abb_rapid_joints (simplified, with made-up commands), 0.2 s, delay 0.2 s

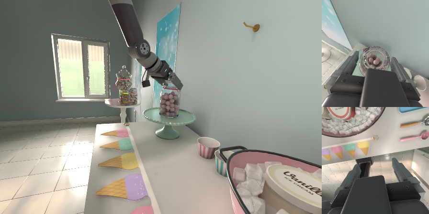R joints 24 17 10 111 0 43 -24, 389 -332 328, 0 0 -100, 0 -100 0, 94. L joints 21 33 37 80 0 -25 1, 617 397 251, 76 28 -58, 35 -94 1, 94. Torso joints 886. Camera 331 -220 314, 35 90 -25, 94 -35 7
T_ROB_R: MoveAbsJ [23.7,16.8,9.7,110.8,0.0,42.6,-23.6], v10, fine, tool0;
T_ROB_R: g_MoveTo 94.0;
T_ROB_L: MoveAbsJ [20.6,33.5,37.3,79.8,-0.5,-25.1,0.8], v10, fine, tool0;
T_ROB_L: g_MoveTo 94.0;
Set_torso [886.3];

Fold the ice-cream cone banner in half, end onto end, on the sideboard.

T_ROB_R: MoveAbsJ [23.7,16.7,9.7,110.9,0.0,42.6,-23.7], v10, fine, tool0;
T_ROB_L: MoveAbsJ [20.5,31.5,38.1,81.8,-0.1,-25.9,0.6], v50, fine, tool0;
